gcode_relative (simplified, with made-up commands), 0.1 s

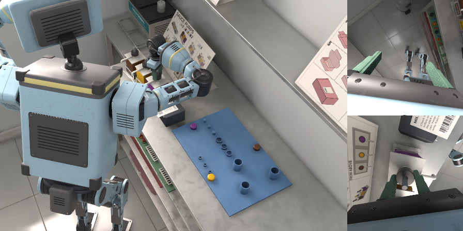R 481 -237 163, 0 0 -100, -95 31 0, 41. L 358 243 407, 0 0 -100, 0 -100 0, 110. Base. Camera -948 -633 1578, 64 14 -76, 22 -97 1

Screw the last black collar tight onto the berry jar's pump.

T1 G91 G1 X0.0 Y0.0 Z0.0 A0.0 B0.0 C0.0 S35.3
